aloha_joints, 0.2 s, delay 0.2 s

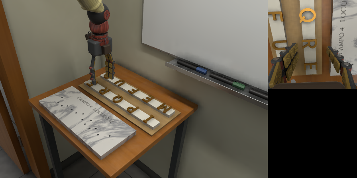R joints 4 53 12 76 0 39 102, 720 -47 101, -2 -1 -100, -96 27 2, 73. Torso joints 318. Camera 16 -576 633, 73 38 -56, 48 -88 2
[0.067, 0.922, 0.215, 1.329, -0.009, 0.687, 1.784, 0.56, 0.318]

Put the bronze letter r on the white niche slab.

[0.069, 0.985, 0.221, 1.279, -0.011, 0.656, 1.785, 0.47, 0.318]
